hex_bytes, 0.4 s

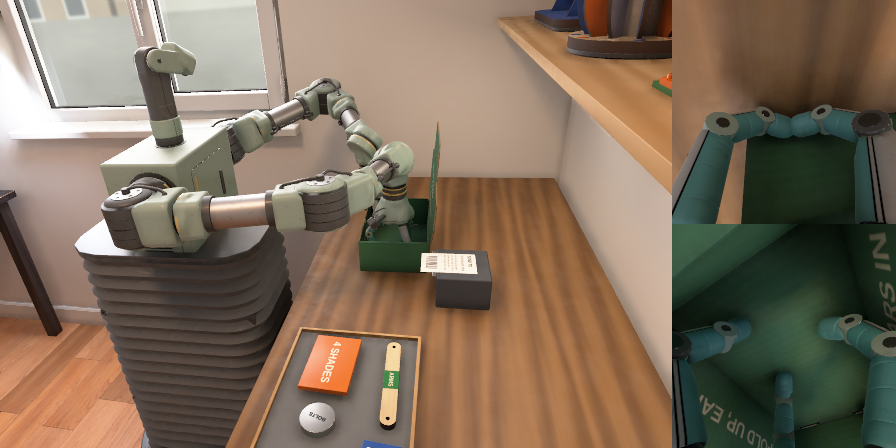R 106 608 1025, 0 100 1, -35 -1 94, 66, tips 0 -41 143, 36 21 143, -36 20 143. L 88 614 1196, 17 99 -3, 92 -15 35, 8, tips 0 14 130, 3 3 131, -16 -9 131. Base. Camera 622, -3 46 89, 100 7 0

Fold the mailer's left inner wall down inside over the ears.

800800800800800800877800800800800800800800800800800800800800800800EFF80082F8178367DA82D7CF7E981E800800800
